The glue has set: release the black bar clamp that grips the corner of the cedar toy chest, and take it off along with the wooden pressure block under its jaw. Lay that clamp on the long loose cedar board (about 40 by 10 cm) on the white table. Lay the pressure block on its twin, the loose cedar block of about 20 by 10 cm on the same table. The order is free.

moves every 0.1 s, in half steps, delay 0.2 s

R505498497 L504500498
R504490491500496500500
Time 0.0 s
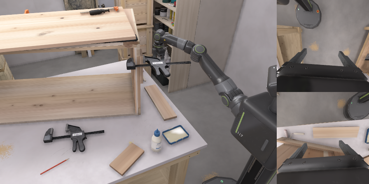C538 R531698592500600500540500408110e593658555 L633697334500600500539500408110e703620335

R503476480498488501500
R502452461497476504500
R505430441497466506500
R507418427497458508500
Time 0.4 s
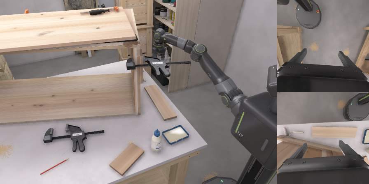C538 R531696590500600499543499410110e593657555 L633697334500600500539500408110e703620335

R508412419497454513500
R506414416501454515500
R505422414505456518500
R504440426506464515500
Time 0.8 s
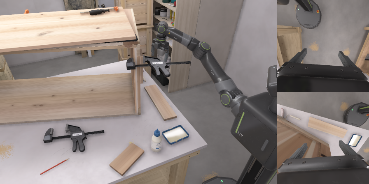C538 R531676573493600496571503430110e597654555 L633697334500600500539500408110e703620335

R504462446504476512500
R501482468502488508500
R500494487
R503498496
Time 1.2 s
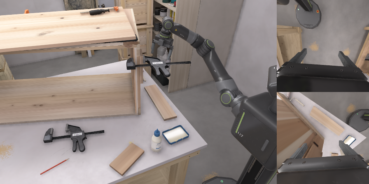C538 R531665559483599498585514449110e602649555 L633698334500600500539500408110e703620335

R504498500500500500500
hold
R505496497 L504498498
R504488498e499486498 L504490498e498490501
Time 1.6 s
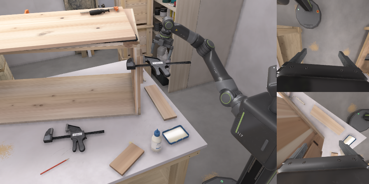C538 R531665558482598498585514450110e602649555 L633697334500600500539500408110e703620335

R504478500e499476498 L504478498e498478501
R504468500e499468498 L504468498e497466499
R504460498e500456496 L504460500e498460501
R504450498e502444490 L504452500e500456504
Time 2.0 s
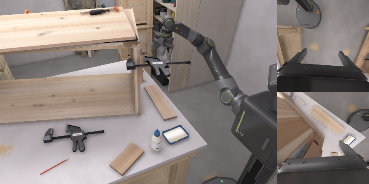C538 R531661558483598498585514450110e603646555 L633694334500600500539500408110e703618335

R505448497e502442490 L504452498e498456505
R505454497500500500500e499452494 L504456498e497458504
R504458498e499458498 L504460498e496458502
R503460501e499458498 L504460498e497458499
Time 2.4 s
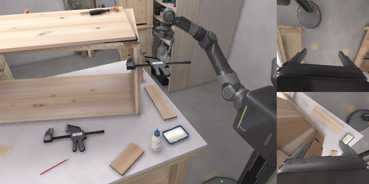C538 R531651558483598498585514450110e603635553 L633684334500600500539500408110e704609336

R503462501e498462501 L504464498e497458499
R504460498e498462501 L504462500e497458499
R505456497e500458500 L504458500e498456501
R505454497e499456498 L504456498e496456502
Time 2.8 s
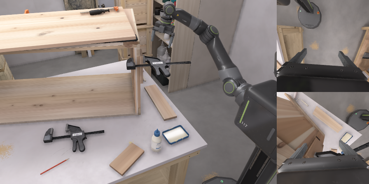C538 R531642558483598498585514450110e603626553 L633675334500600500539500408110e704600336

R505456497e499456498 L504458498e496456502
R504460498e498460501 L504462498e496458502
R504460500e498462501 L504462498e496458502
R504460500e500460500 L504460498e498458501
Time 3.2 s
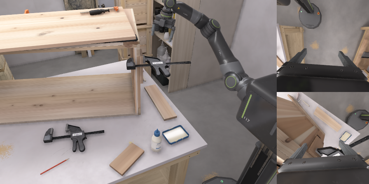C538 R531633558483598498585514450110e603617553 L633666334500600500539500408110e704591336

R504460498e500460500 L504460498e498458501
R504458498e499458498 L504460498e498458501
R505456497e499456498 L504460498e496458502
R505458497e499458498 L504460500e496458502
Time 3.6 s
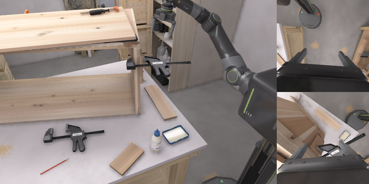C538 R531625558483598498585514450110e603608553 L633658334500600500539500408110e704582336

R506458499e500460500 L504460500e498458501
R504464500e497466504 L504464498e497458499
R504472500e495480512 L504474498e493460495
R504482498e496490509 L504484498e495474496
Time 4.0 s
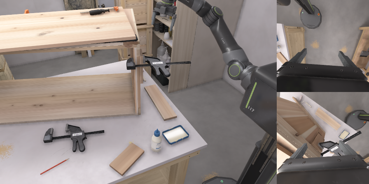C538 R531616558483598498585514450110e603599553 L633649334500600500539500408110e704573336

L504494498
hold
hold
hold
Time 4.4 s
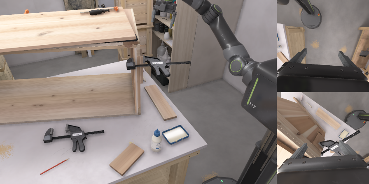C538 R530613558483598498585514450110e602597555 L633646334500600500539500408110e703567335

hold
R505500497
R503508492499496498500
R498526479500486496500
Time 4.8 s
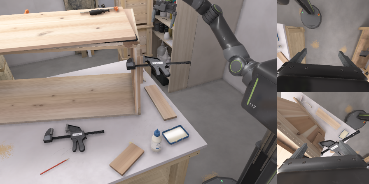C538 R531612558483598498585514450110e602597555 L633645334500600500539500408110e703568335

R494546458499472494500
R492564437498462492500
R494574418498452492500
R500578403499444494500e460568514
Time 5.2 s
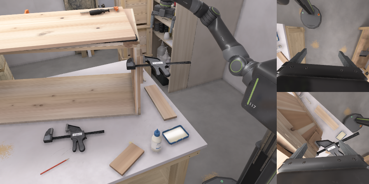C538 R529620552487599495592510463110e600601556 L633645334500600500539500408110e703568335

R506574393500440496500e458576506
R513566390499440498500e455576501
R518554396499444503500e455568496
R521542410500450504500e460560492
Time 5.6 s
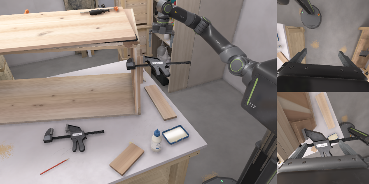C538 R528637530495599491600506505110e592615559 L633645334500600500539500408110e703568335

R522530430500460504500
R518518452499474503500
R510508477498488501500
R506500495498496501500
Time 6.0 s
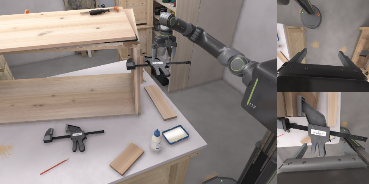C538 R531646513495599490593508536110e584627558 L633645334500600500539500408110e703568335

R504498500
hold
hold
hold
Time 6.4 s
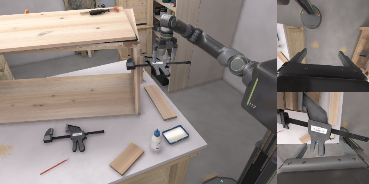C538 R532647510495599489590509542110e583629557 L633645334500600500539500408110e703568335

hold
R508498498
hold
hold
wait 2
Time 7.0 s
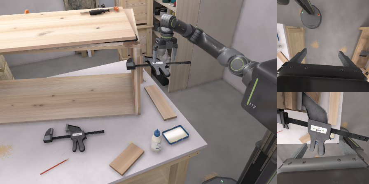C538 R532647510495599489591509541110e584628557 L633645334500600500539500408110e703568335

R500504496
R495510491501500502500
R492522488502502504500
R492532488
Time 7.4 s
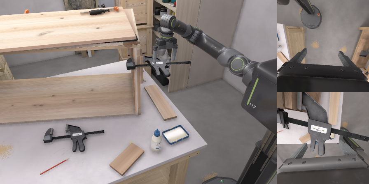C538 R532647510495599489591509541110e583629557 L633645334500600500539500408110e703568335

R497540490502500499500
R503542496504500495500
R505542497504500495500
R505544497504500495500
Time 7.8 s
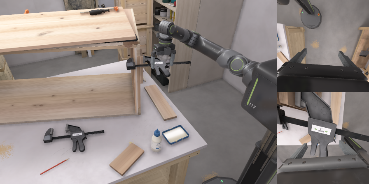C538 R530655508495599491591509541110e580635556 L633645334500600500539500408110e703568335

R505544497504500495500
R504542500504500495500
R504538500
R505532497502500499500
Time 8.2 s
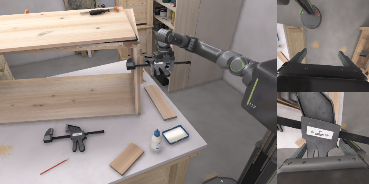C538 R530665507499600494591504541110e579642555 L633645334500600500539500408110e703568335

R505526497502500499500
R504522498
R504514498
R504508500
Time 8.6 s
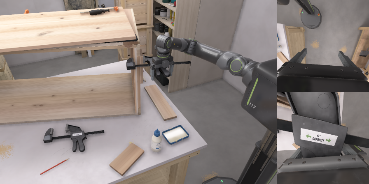C538 R530672507500600496591502541110e579646555 L633645334500600500539500408110e703568335

hold
hold
hold
R500506500
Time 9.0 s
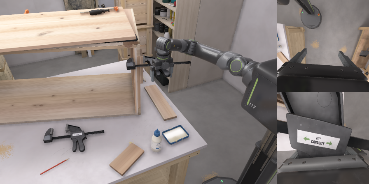C538 R530675507500600496591502541110e580647555 L633645334500600500539500408110e703568335

R497514499500500500460
R499510498502500499460
R499506498500500500460
hold
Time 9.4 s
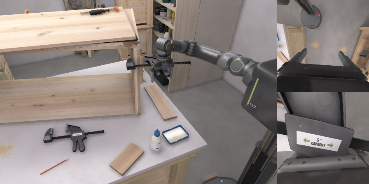C538 R530676507500600496591502541110e579649555 L633645334500600500539500408110e703568335

R499506498500500500460
R502506499498498501490
R497500504498498501490
R496498502497498499490
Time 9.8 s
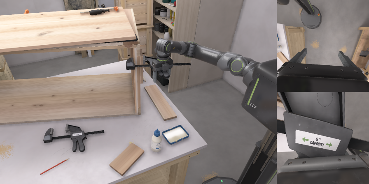C538 R530677507500600497591501541077e578651554 L634645334500600500539500408110e703568335

R498496501497498499490
R498496501500498500500
R502496499500498500490
R500496500500498500490
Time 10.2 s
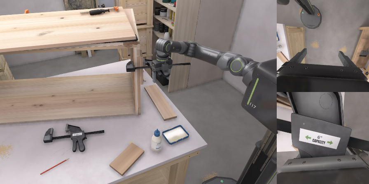C538 R529677507500600496591502541077e579650555 L633645334500600500539500408110e703567335

R500496500500498500490
R500496500500498500490
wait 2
R503496505501494497500
R505496509501488497500
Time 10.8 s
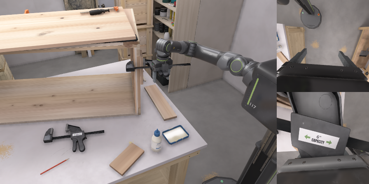C538 R529677507499600496591502540076e579650555 L633645334500600500539500408110e703567335

R507496514500484500500
R510496515500480500500
R512496514500482500500
R511496512501482502500
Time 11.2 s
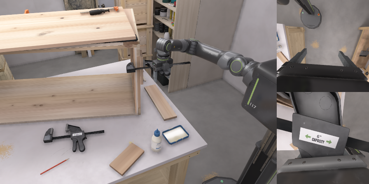C538 R531677509501600496589501546076e581647556 L633645334500600500539500408110e703567335

R508496507
R504498500500492500500
R500502496500498500500
R498506492500500500500
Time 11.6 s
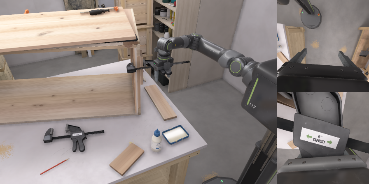C538 R532677511500600496586502551077e585640559 L633645334500600500539500408110e703568335

R498512492
R500518496
R502516499
R502510499
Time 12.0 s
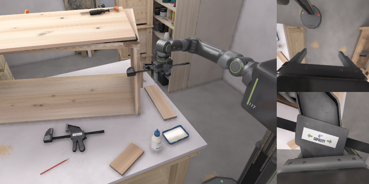C538 R531680510502600495587500549076e584645558 L633645334500600500539500408110e703568335

R500502500
hold
hold
hold
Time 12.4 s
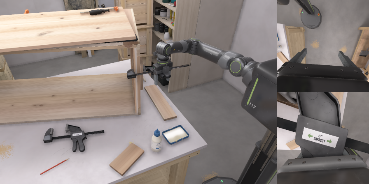C538 R531683510502600495587501550076e584647558 L633645334500600500539500408110e703568335

R502498499
R503502501
R504510503502494504500
R502518504502492504500
R502530504
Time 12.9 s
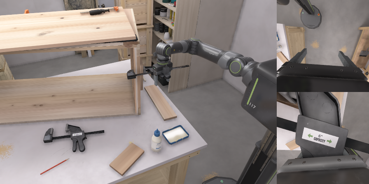C538 R531685510502600496586501550076e584647558 L633645334500600500539500408110e703568335

R501540502
R501546502
R500546500
R502544499
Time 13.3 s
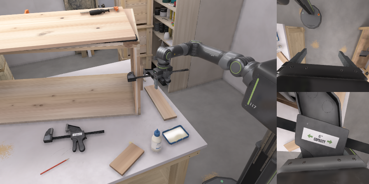C538 R532692511501600496586501551076e586651559 L633645334500600500539500408110e703568335

R502542499
R502540499
R501538497
R501528497
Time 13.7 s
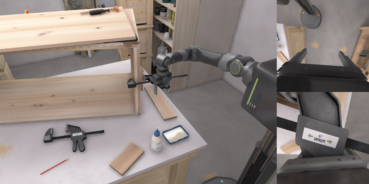C538 R531702511501600496586501551076e587660558 L633645334500600500539500408110e703568335

R502516499
R502504499
hold
hold
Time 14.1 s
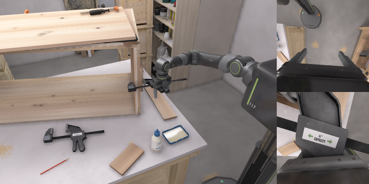C538 R532710511501600496586501552076e588666557 L633645334500600500539500408110e703568335

R501492497
R501488497
R501478497
R503466496
R503454494
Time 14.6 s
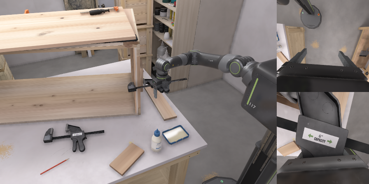C538 R532709511502600496586500551076e588666556 L633645334500600500539500408110e703568335

R504444491
R506438490
R506436490
R503440494
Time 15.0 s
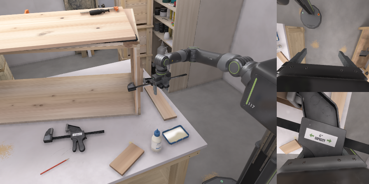C538 R531700510504600495586499551077e586661557 L632645335500600500539500408110e704568334

R501446497
R502458499
R503472501
R502486499
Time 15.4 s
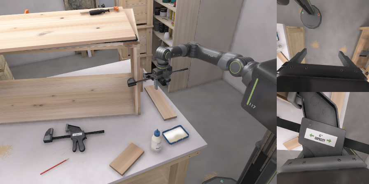C538 R532690509503600495585500552077e584653558 L633645334500600500539500408110e704568334

hold
hold
hold
hold
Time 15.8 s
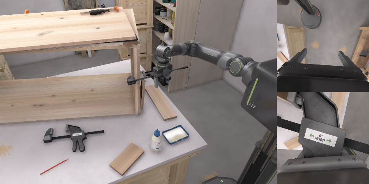C538 R531687509502600496585500553077e584651558 L633645335500600500539500408110e703568335

hold
R504492500
R504490500
R502490499
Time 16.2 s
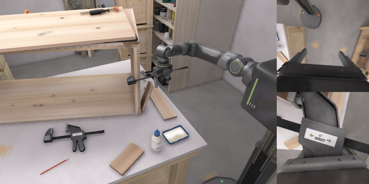C538 R532687509502600496585500553077e584651558 L633645334500600500539500408110e703568335

hold
R504494498
hold
hold
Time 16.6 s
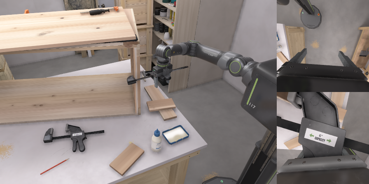C538 R531687509502600496585500553077e584651558 L633645334500600500539500408110e703568335

R502496499502498504500
R501500497502494504500
R504508491500488504500
R511518487500482504500
R524530485502476504500
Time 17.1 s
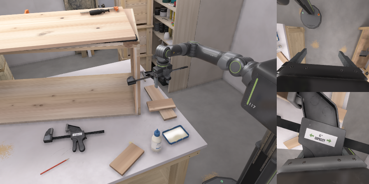C538 R531687509503600496584500555077e583652557 L633645334500600500539500408110e703568335

R534538483503474505500
R542536485501472506500
R543528491500470504500
R537518501503468505500
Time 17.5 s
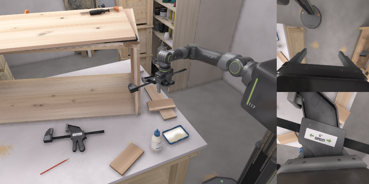C538 R535695506503600496573500568077e585657557 L633645334500600500539500408110e703568335

R529512508503466505500
R520508512503466505500
R515506515503466505500
R508506516501466506500
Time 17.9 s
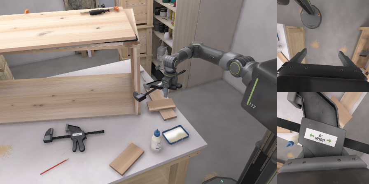C538 R543701506503600498553500585077e590653561 L633645334500600500539500408110e703568335

R505508518500466504500
R501508520500466504500
R496508522500466504500
R490508528500466504500
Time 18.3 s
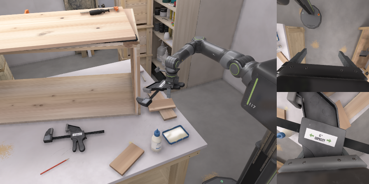C538 R545703509502600499531500595077e594646563 L633645334500600500539500408110e703568335

R487510531498466505500
R484510535498466505500
R482510539498466505500
R481510541500466504500
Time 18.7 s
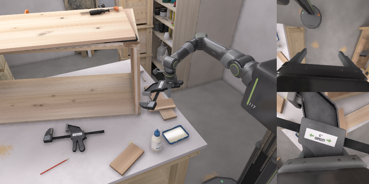C538 R543707515502600501504499600077e596640565 L633645334500600500539500408110e703568335

R480508544499466503500
R481508546497466504500
R484508551497466504500
R486506552498466501500
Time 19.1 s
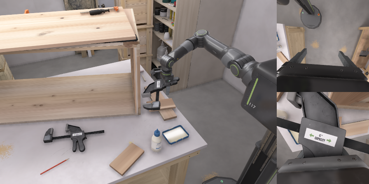C538 R539710526502600501473499596077e597637565 L633645334500600500539500408110e703568335

R490504555497466499500
R491502561496468500500
R490500568496470500500
R493498573497476499500
